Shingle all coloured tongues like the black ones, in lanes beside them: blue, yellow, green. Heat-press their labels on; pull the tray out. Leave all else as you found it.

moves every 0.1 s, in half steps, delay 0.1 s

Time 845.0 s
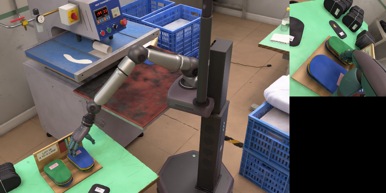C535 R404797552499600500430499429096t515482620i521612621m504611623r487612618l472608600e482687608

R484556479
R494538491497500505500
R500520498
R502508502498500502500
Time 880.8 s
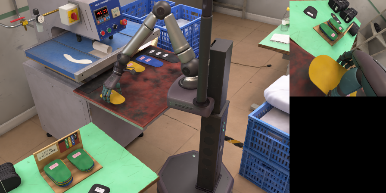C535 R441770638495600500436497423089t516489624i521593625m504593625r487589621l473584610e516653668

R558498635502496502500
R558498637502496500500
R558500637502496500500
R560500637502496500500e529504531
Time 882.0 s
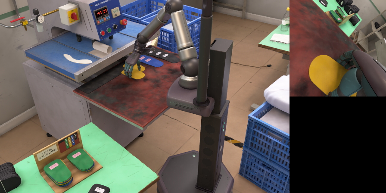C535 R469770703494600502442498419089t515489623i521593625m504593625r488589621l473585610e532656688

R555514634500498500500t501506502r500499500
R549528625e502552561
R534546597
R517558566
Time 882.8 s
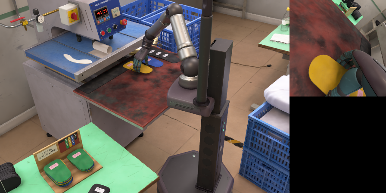C535 R479781734494600502443498418089t516489623i521593625m504593625r488588621l473586610e533671704

hold
R500500498
hold
hold
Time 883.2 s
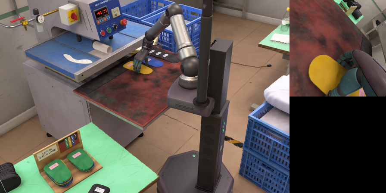C535 R479782734494600502443499418089t516489623i521593625m504593625r488588621l473586610e533671705

hold
Rt499505501r500499500
R501498496
hold
R499498496
hold
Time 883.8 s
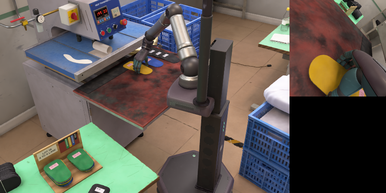C535 R479782734494600502443499418089t515489623i521593625m504593625r488588621l473586610e533671705

hold
Rt500503501i500498500m500499500l500501500
Rt501500500i500499500m500499500l500500501
Rt500498500i500502500m500502500r500502500l500502499
Rt500496499i500505500m500505500r500505500l500504499
Rt500493497i500510499m500515499r500517500l500511496
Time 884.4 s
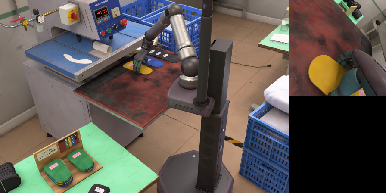C535 R479782733494600502443499418092t515487623i521594625m504594625r488588621l473585610e533671705

Rt500491495i500517496m500517497r500520498l499522489
Rt500496498r500516497l499518491
Rt499500499r500510497
R502498498t500503501i500502499
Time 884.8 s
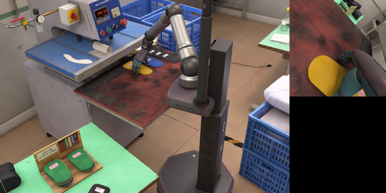C535 R479782733494600502443499418096t515480619i521610622m503611623r487609619l473604603e533671705

hold
R504492497
R504482497
R504464487l500503498
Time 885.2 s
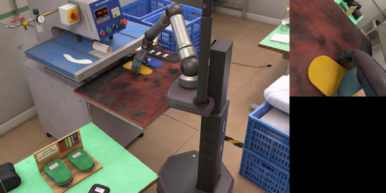C535 R479781733494600502443499418096t515482620i521611621m503612622r487612619l472605602e533671704

R500444471
R490438441500502500500
R475448405l499504497
R459468378500504500500
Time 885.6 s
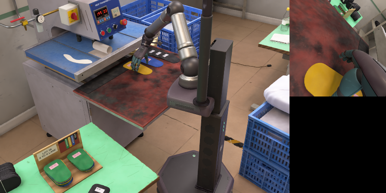C535 R478773728494600503442499418096t515482620i521611621m503612622r487612619l473607600e534666700

R450486363
R447496358500504498500
R449500355500504498500
R447500356e477472445
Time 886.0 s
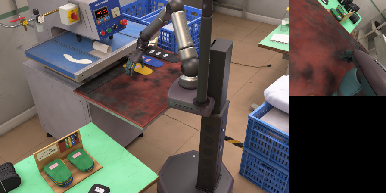C535 R470771707494600503441499419096t515482620i521611621m503612622r487612619l472608600e533658690

R447500356498504500500e475476448
R447500358498504500500
R447500358498504500500
R449500357500504498500
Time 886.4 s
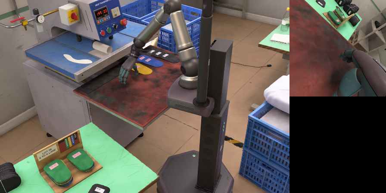C535 R461771684495600503439499421096t515482620i521611621m503612622r487612619l472608600e529654682

R447500358500504498500
R447500358
R447500356498504500500
R447500358498504500500
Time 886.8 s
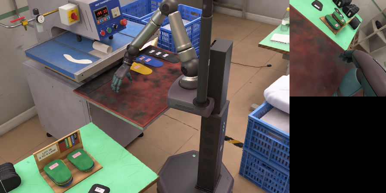C535 R452771661497600503437500422096t515482620i521611621m503612622r487612619l472608600e524652675

R447500358498504500500
R447500358498504500500
R447500358500504500500e444508444
R447500358500504500500e442510434
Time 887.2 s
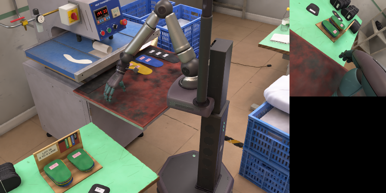C535 R443772638497600502436500423096t515482620i521611621m503612622r487612619l472608600e517653669

R447500358500504500500e440512426
R447500358498504500500e444514422
R447500358498504500500
R447500358498504500500
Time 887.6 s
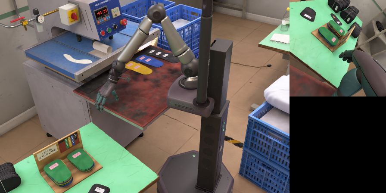C535 R434772615498600502434500425096t515482620i521611621m503612622r487612619l472608600e508654658

R447500358498504500500
R449500357498504500500
R447500358500504500500
R447500358500504500500
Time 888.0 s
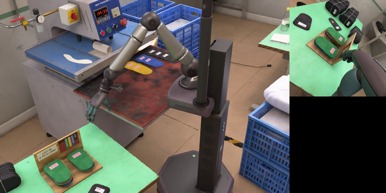C535 R425773593499600501432500426096t515482620i521611621m503612622r487612619l472608600e499658642

R447498358500504500500
R450508361498504500500e479550376
R451528369498504500500
R458556392498504500500
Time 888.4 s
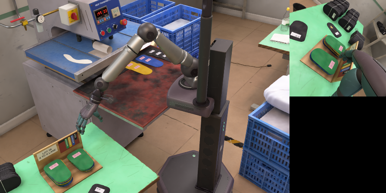C535 R415774570500600501431500428096t515482620i521611621m503612622r487612619l472608600e495664622

R469586427500504500500
R482596461500504500500
R491590487498506500500
R497564496
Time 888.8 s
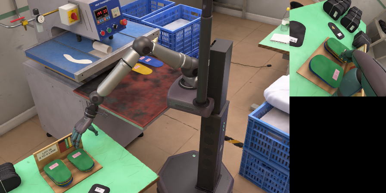C535 R410787558501600501429501429096t515482620i521611621m503612622r487612619l472608600e489676610

R500536502
hold
hold
hold
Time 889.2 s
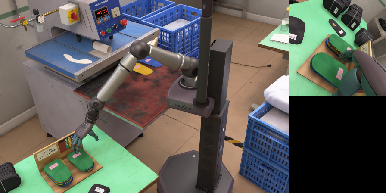C535 R410793558500600500428500431096t515482620i521611621m503612622r487612619l472608600e485681610

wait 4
R505496503
hold
hold
R502498502
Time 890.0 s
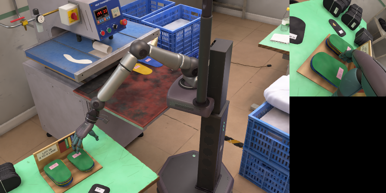C535 R410793558500600500428500431096t515482620i521611621m503612622r487612619l472608600e485681610

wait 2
R494508489500498502500
R485522476
R471542457498496502500
R460556445498496502500
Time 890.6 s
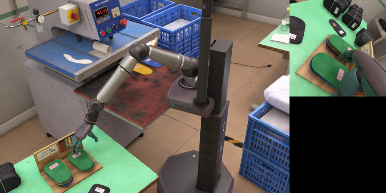C535 R408795556500600500428500430096t515482620i521611621m503612622r487612619l472608600e484683609

R463566448496494503500
R473568458
R486556478496496503500
R494540491497496505500
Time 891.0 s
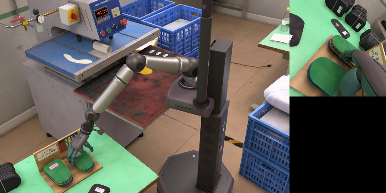C535 R402806548499600499430499428096t515482620i521611621m503612622r487612619l472608600e480696604

hold
R502508500
hold
hold
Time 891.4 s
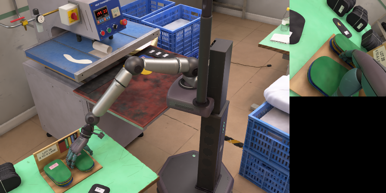C535 R402810547497600498432497427096t515482620i521611621m503612622r487612619l472608600e477701605

R502498502
hold
Rt500511504i500489504m501488503r500488503l500488507
Ri500488504
Rm500490502
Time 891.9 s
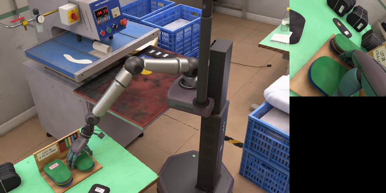C535 R402810547497600498432496427096t516487622i521606623m504606624r487606620l472602604e477701605

Rt499505501i500491501m500488500r500487501l500490504
Rt499503500i500486500m500488500r500487500l500489503
Rt499503500i500487500m500488500r500488500l500489502
Rt500500501i500495500m500495500r500497500l500497500
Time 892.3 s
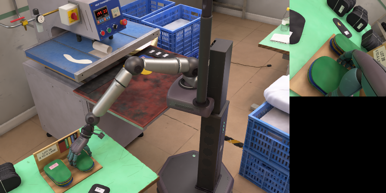C535 R402810547497600498432496427087t515490623i521592625m504593625r488591622l472587609e477701605

Rt500505502i500497500m500496500
hold
hold
R502494502
R504486499
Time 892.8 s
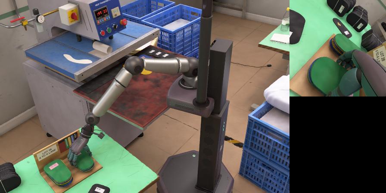C535 R402810547497600498432497427087t515489623i521591625m504591625r487590622l472586609e477701605

R504468499
R505442497
R507412496
R509384494e542428484
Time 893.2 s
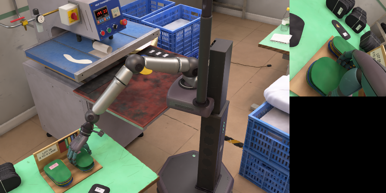C535 R402804547497600498432496427087t515489623i521591625m504591625r487590622l472586609e478698605

R511364496e552418484
R512354500502498500500e556416487
R518364519e552414506
R523384555502496502500e545412534
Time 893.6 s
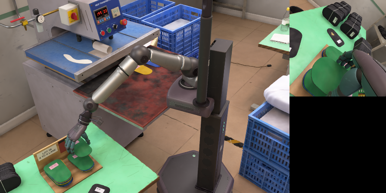C535 R403783546497600498432496427087t515489623i521591625m504591625r487590622l472586609e486685603

R531418592
R536452619503496504500
R539478635
R540492641504496501500
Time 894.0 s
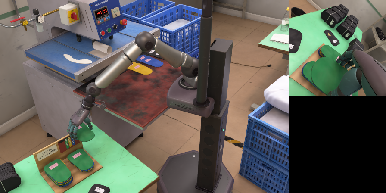C535 R408771560496600499433496426087t515489623i521591625m504591625r487590622l472586609e492671612

R541498643504496501500
R543498642504496501500
R543500642503496504500
R543498642e525472603
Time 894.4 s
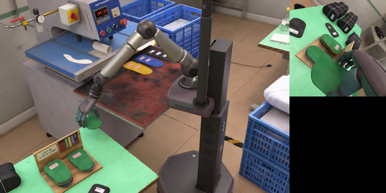C535 R414770583494600501435497424087t515489623i521591625m504591625r487590622l472586609e494663629

R541498643502496502500
R541498643502496502500
R541498643504496501500
R541500643503496504500
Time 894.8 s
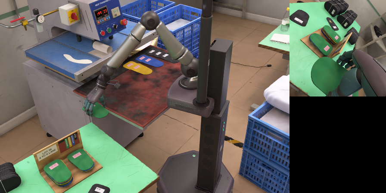C535 R420770606493600502436497423087t515489623i521591625m504591625r487590622l472586609e499659646

R541498643
R541498643502496502500
R541498643502496502500e541490561
R541500643504496501500
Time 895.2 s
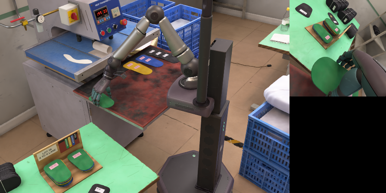C535 R426770629491600503438497422087t515489623i521591625m504591625r487590622l472586609e505657661

R541500643
R541500643503498504500
R541500645503498504500
R541498643503496504500
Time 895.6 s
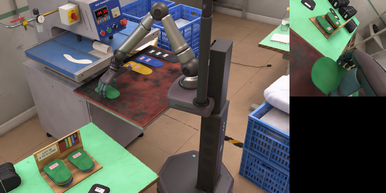C535 R432770652490599505439498421087t515489623i521591625m504591625r487590622l472586609e512656669

R541498643504496501500
R541498643504496501500
R541500643e520512541
R541500643502498502500e519516543
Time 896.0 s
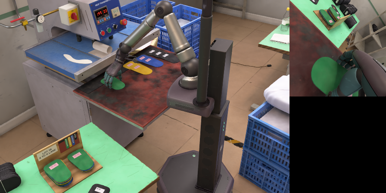C535 R439770675488599507441498419087t515489623i521591625m504591625r487590622l472586609e517656678

R541500643502498502500e515520544
R541498643503496504500e516522548
R538506641
R536518640
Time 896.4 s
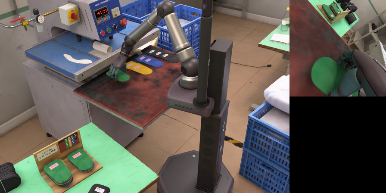C535 R445770698487599507443498418087t515489623i521591625m504591625r487590622l472586609e520659685

R528536619
R517554586
R506558550
R501546524
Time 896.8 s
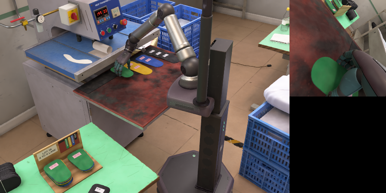C535 R449776716486599507443498418087t515489623i521591625m504591625r487590622l472586609e521666695

R498528509
hold
hold
hold
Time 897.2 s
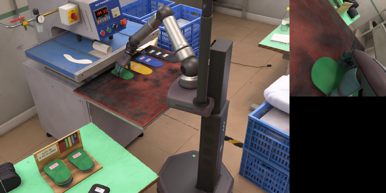C535 R449781718486599508443498418087t515489623i521591625m504591625r487590622l472586609e519671698

hold
hold
hold
R502500498
R501500496
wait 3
